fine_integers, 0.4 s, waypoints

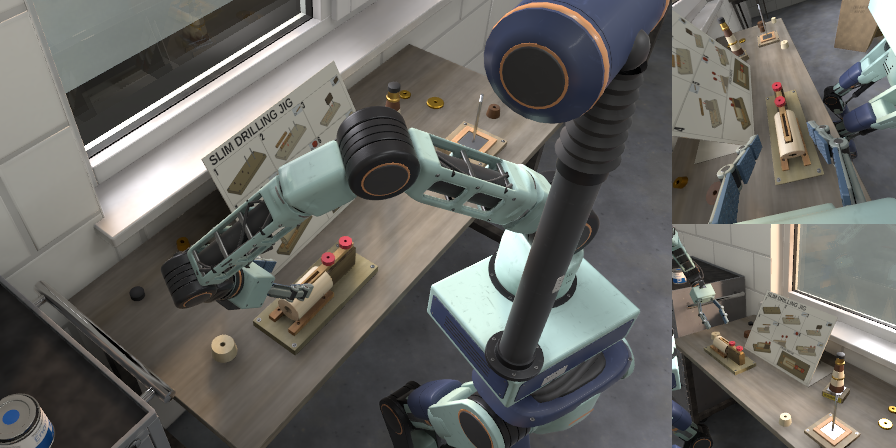R 289 348 152, 26 -67 -70, -93 -36 -1, 80. Base. Camera -426 661 1135, 59 -35 -73, -51 -86 0
28861,34817,15155,21009,-14473,8908,7996,0,0,0

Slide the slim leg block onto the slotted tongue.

done
